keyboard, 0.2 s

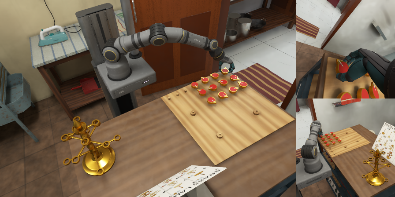R 378 794 966, 0 100 0, 99 0 -14, 35, tips 13 15 105, 18 62 105, 3 63 105. Base. Camera 830, -9 71 70, 99 12 0

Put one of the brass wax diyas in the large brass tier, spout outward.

> a2 r9 s1 x15
